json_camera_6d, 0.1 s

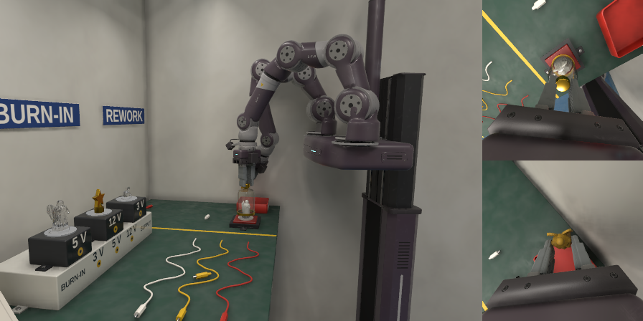R 26 91 1437, -41 80 44, 64 -9 77, 34. L 20 82 1200, -2 99 12, 80 -6 60, 26. Camera 393, 1 -99 -13
{"right": {"position": [0.026, 0.091, 1.437], "rotation": [-0.654, -0.592, 0.470, 0.636, -0.095, 0.765], "gripper": 0.034}, "left": {"position": [0.020, 0.082, 1.200], "rotation": [-0.604, -0.110, 0.789, 0.797, -0.056, 0.602], "gripper": 0.026}}

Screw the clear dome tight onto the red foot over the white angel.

{"right": {"position": [0.026, 0.091, 1.437], "rotation": [-0.654, -0.593, 0.470, 0.636, -0.095, 0.765], "gripper": 0.029}, "left": {"position": [0.019, 0.092, 1.201], "rotation": [-0.604, -0.113, 0.789, 0.797, -0.056, 0.602], "gripper": 0.016}}
